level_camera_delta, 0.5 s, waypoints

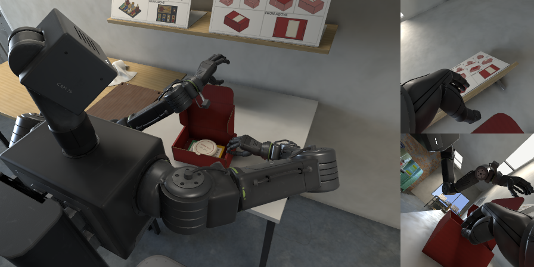R 56 737 671, -69 67 29, -61 -75 26, 0, tips 13 38 102, 18 50 106, 3 50 106, -11 49 102, -24 43 92. L 43 488 817, 65 46 60, -28 88 -38, 54, tips 12 -6 104, 18 -72 105, 3 -73 105, -10 -73 102, -23 -75 92. Base. Camera 817, -5 69 73, 100 8 0

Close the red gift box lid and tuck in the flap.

R499507500499500499500t500501500i499493498m500494498r500498499l500500500 L500515503499501499499t500499500i500500500m500500500r500499500l500500500 B500500500
